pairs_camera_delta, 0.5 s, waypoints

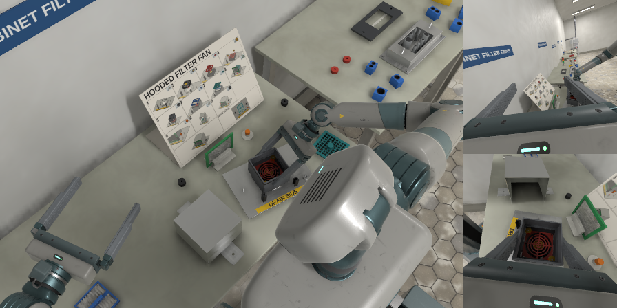R 119 49 1397, -62 66 43, -47 -75 46, 101. L -259 89 882, 38 -75 54, 92 38 -13, 128. Camera 1273, -1 -53 -85

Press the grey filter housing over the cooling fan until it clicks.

R: position x=+0 y=+6 z=+10 rotation rx=-0.1 ry=-0.3 rz=+0.2 grip=-11 | L: position x=+0 y=+0 z=+0 rotation rx=+0.0 ry=+0.0 rz=-0.1
